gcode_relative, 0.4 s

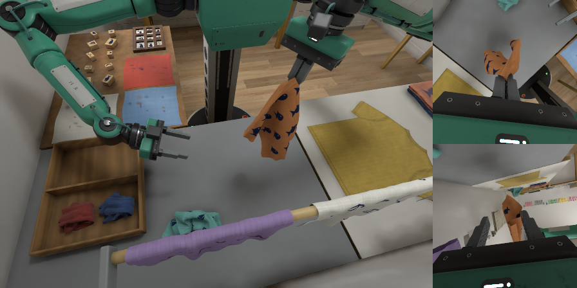R 503 -285 198, 25 91 -32, -96 26 0, 58. L 535 -32 411, 10 -18 -98, -85 -53 1, 2. Base. Camera 826 -283 719, -50 15 -85, 24 97 3

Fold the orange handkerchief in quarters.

T2 G91 G1 X0.0 Y0.0 Z0.0 A0.0 B0.0 C0.0 S0.4
